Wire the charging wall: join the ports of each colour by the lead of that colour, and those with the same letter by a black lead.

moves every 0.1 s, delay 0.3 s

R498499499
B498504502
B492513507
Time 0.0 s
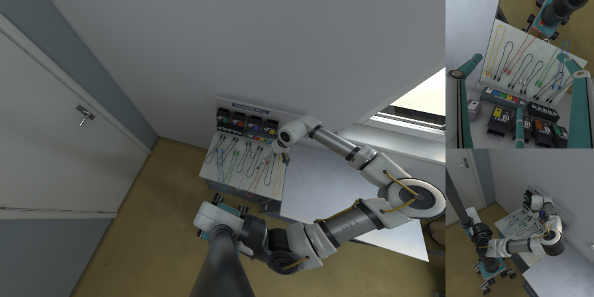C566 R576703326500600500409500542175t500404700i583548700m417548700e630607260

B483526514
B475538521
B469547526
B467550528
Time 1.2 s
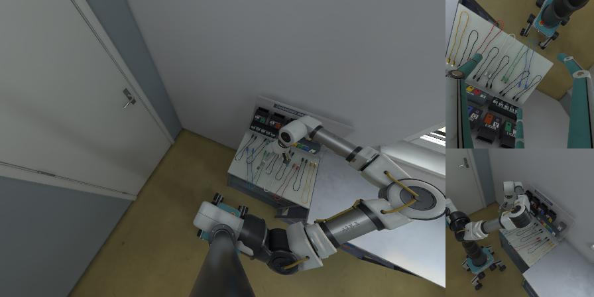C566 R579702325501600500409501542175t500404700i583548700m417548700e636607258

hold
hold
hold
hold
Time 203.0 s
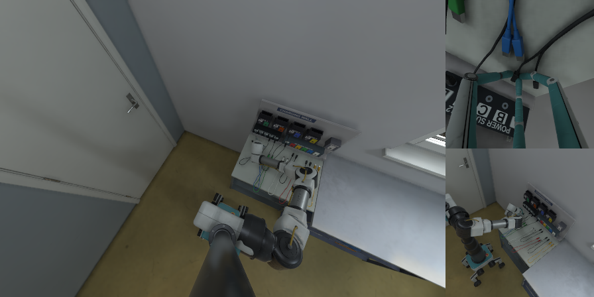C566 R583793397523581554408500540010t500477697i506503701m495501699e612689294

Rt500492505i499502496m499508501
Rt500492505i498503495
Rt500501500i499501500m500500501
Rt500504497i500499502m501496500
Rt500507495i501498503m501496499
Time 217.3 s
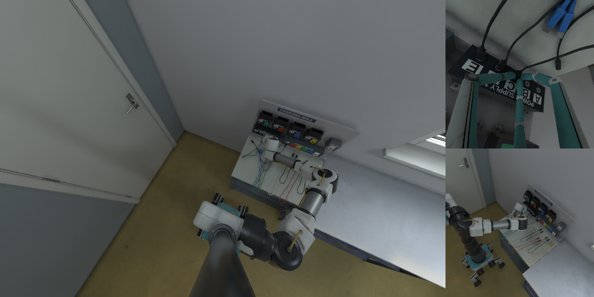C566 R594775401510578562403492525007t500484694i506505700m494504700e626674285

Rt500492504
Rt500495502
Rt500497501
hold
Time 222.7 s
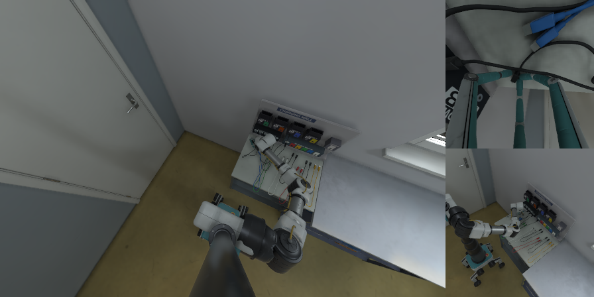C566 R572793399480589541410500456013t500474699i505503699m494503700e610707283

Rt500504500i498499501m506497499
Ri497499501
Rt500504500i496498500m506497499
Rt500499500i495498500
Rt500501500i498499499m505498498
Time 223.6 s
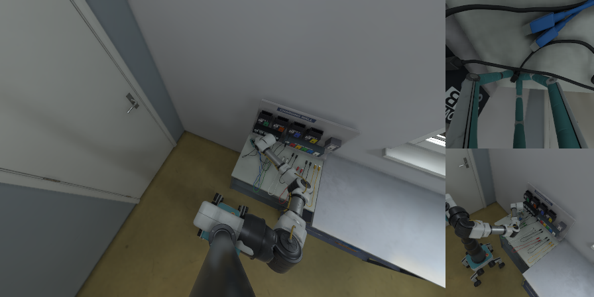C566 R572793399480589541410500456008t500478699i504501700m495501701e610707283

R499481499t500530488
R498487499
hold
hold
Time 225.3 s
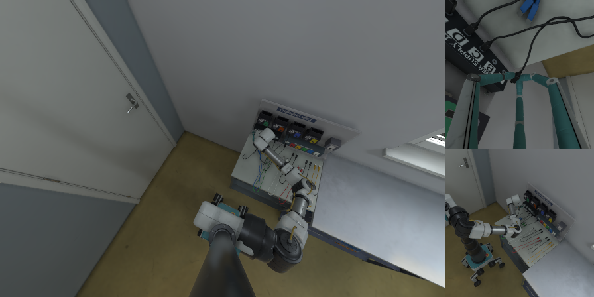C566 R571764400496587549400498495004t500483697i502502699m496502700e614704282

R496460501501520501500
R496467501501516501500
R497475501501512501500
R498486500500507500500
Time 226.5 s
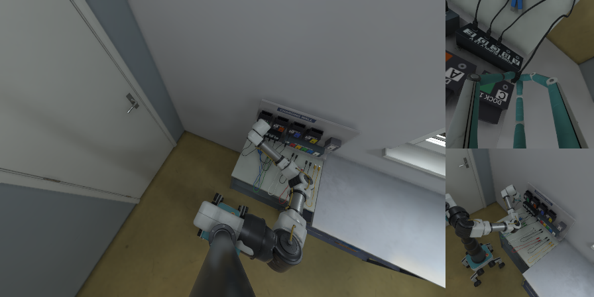C566 R571743401511586550405494531004t500483697i502502699m496502700e609700289

R507498527497507500500
R506498523498506502500
R506498516501503504500
R506497512502501505500
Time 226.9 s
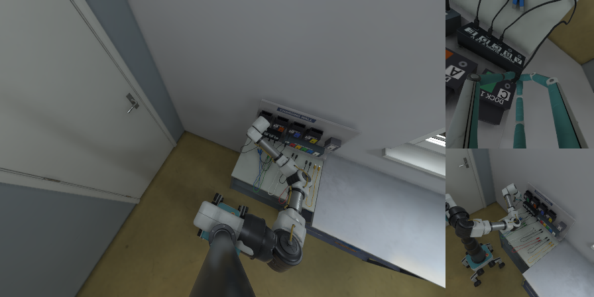C566 R572743406514587547407496535004t500483697i502502699m496502700e607698292

R505499507
Rt500532487i457475470m546474468
R501498503501500500500t500537484i452472465m551471462
Rt500541481i448469459m555468456
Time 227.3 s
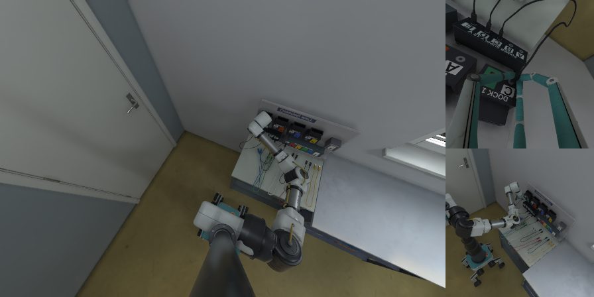C566 R575743411511588547408491539004t500483697i503502699m496502700e604696296

R500498502t500543479i446468456m557467453
hold
hold
hold
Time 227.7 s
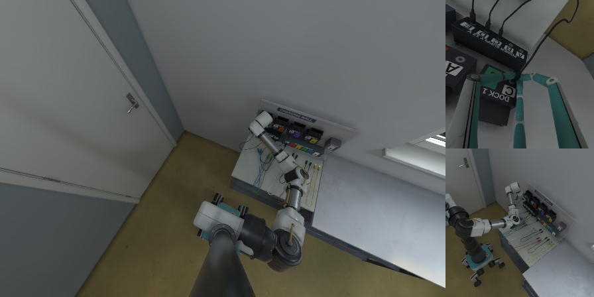C566 R575743412511588547408490539003t500483697i503502699m497502700e604696296

hold
hold
hold
hold
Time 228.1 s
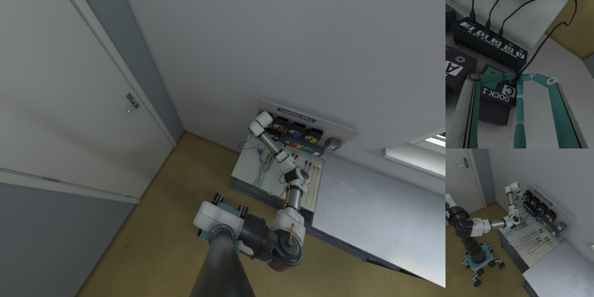C566 R575743412511588547408490539003t500484696i502502699m497502700e604696296

R501497503
R502497504
R503497506
R503497507
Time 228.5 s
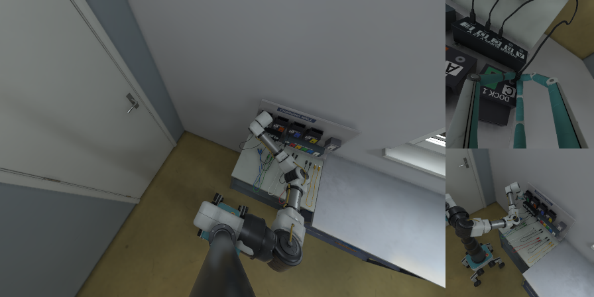C566 R575743412511588547408490539003t500484696i502502699m497502700e604696296

hold
hold
Rt500541480
hold
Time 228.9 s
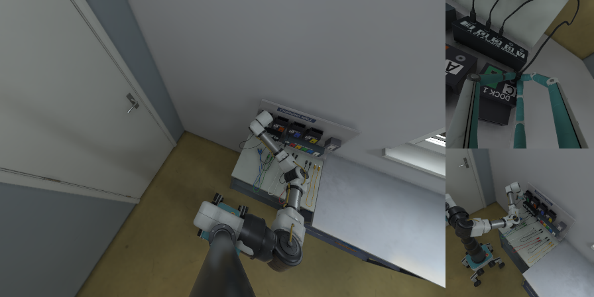C566 R575743413511588547408490539003t500484696i503503699m497503700e604696297

hold
R504499506
R505499507
R506499509
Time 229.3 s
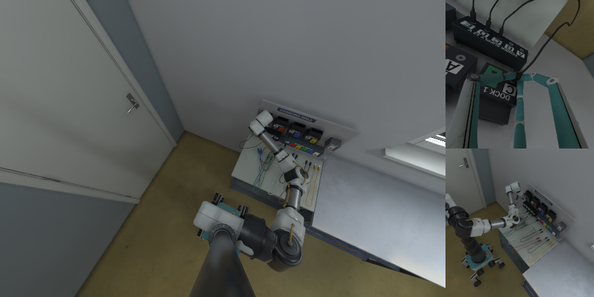C566 R576743413511588547408490539003t500485696i503503699m497503700e604695297

R506499511i445467455
R506498511
R503498508
R501499503
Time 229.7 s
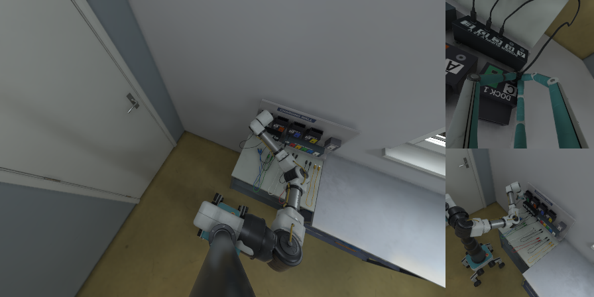C565 R576743414511588547408490539003t500486695i504504699m498504700e604695298

R499499499
R499500498
R498500498
hold
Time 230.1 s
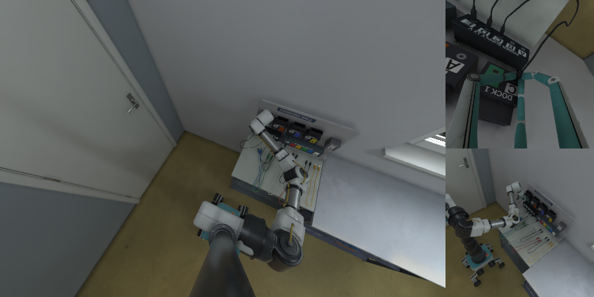C565 R577743415511588547408490539004t500486695i506503699m501504700e603695298

hold
Rt500510496i469482483m528480481
Rt500490500i500499500m495499500
Rt500488500i500501500m495500500
Rt500490500i500501500
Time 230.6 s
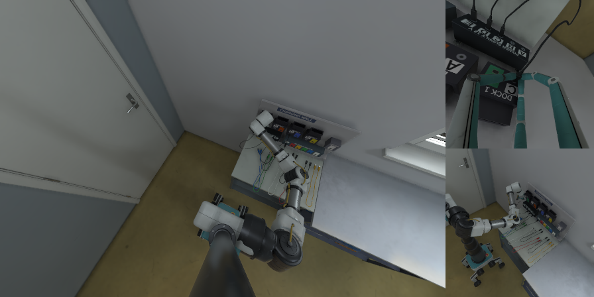C566 R576743413511587547408490539004t500485695i506503699m500504700e603696296

Rt500499501m497500500
Rt500506500m496498499
Rt500508500m494496499
Rm493495500
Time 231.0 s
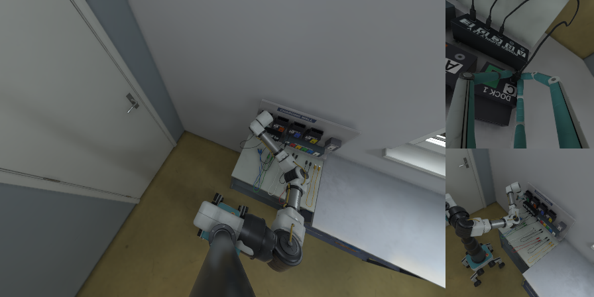C566 R576743413511587547408490539014t500473695i507504700m496504700e604696296

Rm492494501
Rt500502500m492494501
Rt500503500m492493502
Rt500504499
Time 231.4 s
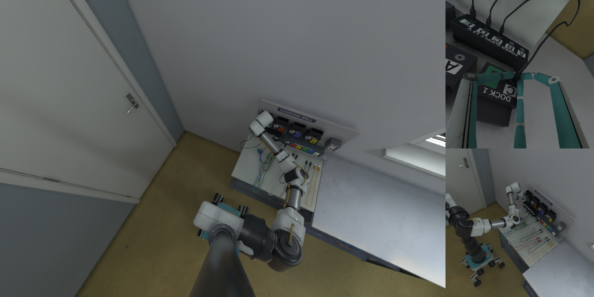C566 R576744413511587547408490538010t500480695i507504700m495504699e604696296

Rt500505498m493493502
Rt500506498
R500493498t500506498i499499500m494492500
R496483493
R492471484
R487459473501501499500
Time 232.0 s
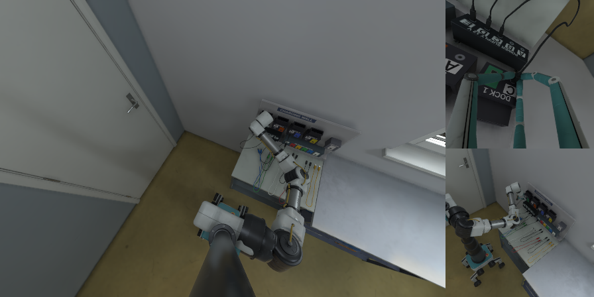C566 R576743413511587548408490538009t500481695i506504700m494503701e604696296

R491463463t500494502i499499499m507506498
R503476457501502498500t500490504
R519493454500502498500t500491504e532506470
R530507452500502497500t500495503m501501500
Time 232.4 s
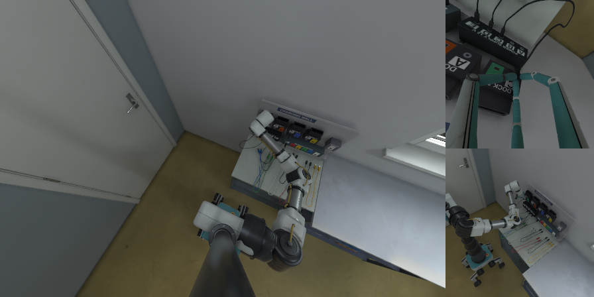C566 R573734407511587548408490539009t500486694i506503700m488496701e608695293

R536515453500501497500t500497502
R537520453501501497500t500498501
R538520454501501498500
R538520454501502498500
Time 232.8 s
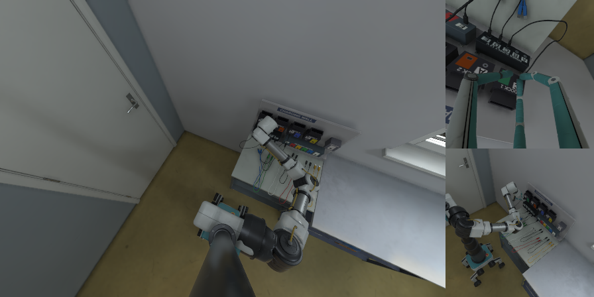C566 R579731394514586549409492541012t500476698i506503699m494503699e616697285

R538520454500502497500
R538520454500502497500
R538520454500502497500
R539520454501501497500
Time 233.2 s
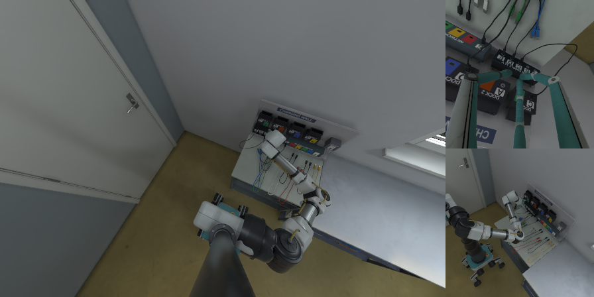C566 R592738378517585550409494542014t500474699i506503699m494503699e627701268

R539521454501501497500
R539520454501501497500
R538521455501502498500
R538522456501502498500
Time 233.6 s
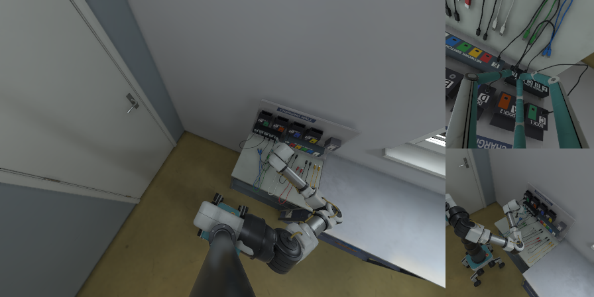C566 R606745363521584550410497544014t500474699i506503699m494503699e635702250

R537528465501502498500
R535537480
R530545500500501498500e499503488
R524549518
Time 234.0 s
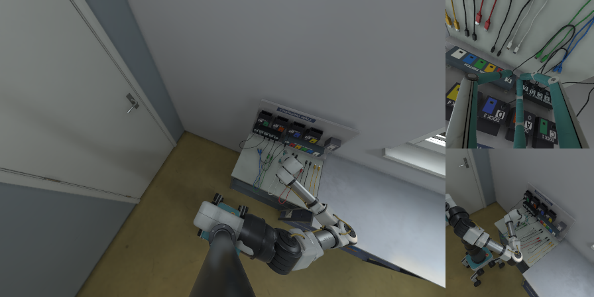C566 R620753348524583551411498545014t500474699i506503699m494503699e641698229

R519550528
R515547532
R512541528
R509531521
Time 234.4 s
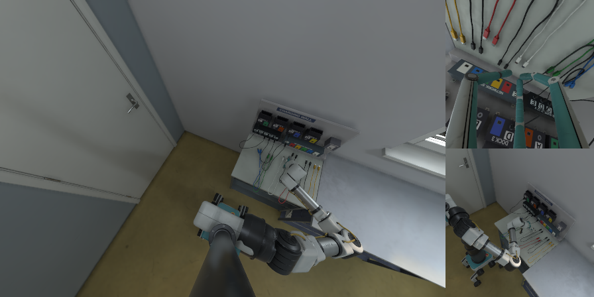C565 R631767345526582551411500546014t500474699i506503699m494503699e641699223

R506520514
hold
hold
hold
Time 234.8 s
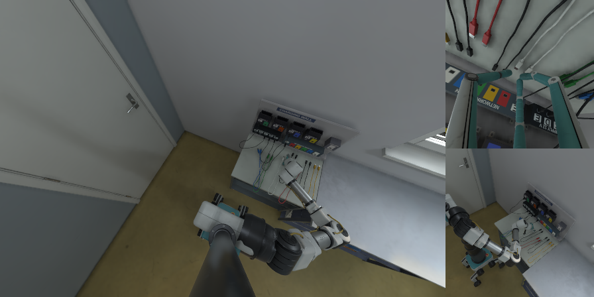C566 R636782355527582550411500546014t500474699i506503699m494503699e636706231

hold
R498505499
R498511499
R498516499
R499516499
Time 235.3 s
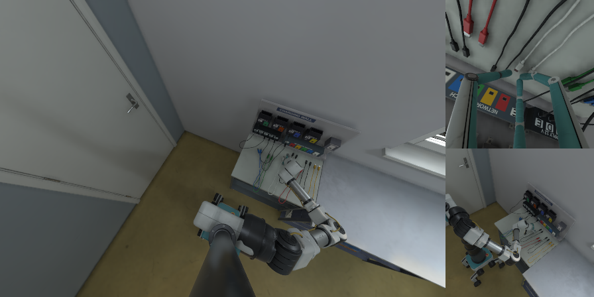C566 R637785356527582551411500546014t500474699i506503699m494503699e636708232

R499515499500501500500
R499514498
R498509498
hold
